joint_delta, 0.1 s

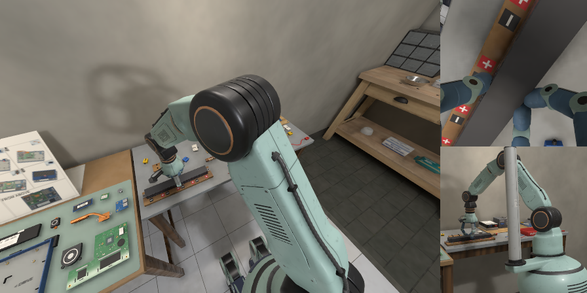R joints -25 28 97 -6 47 25, 445 220 35, -1 0 -100, 100 6 -1, 27, tips 0 -31 145, 8 15 140, -8 15 140. Torso joints 197. Camera 49 178 625, 62 -27 -73, -40 -92 0

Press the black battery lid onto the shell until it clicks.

R501513501497485502485t500537480i488475486m512474486
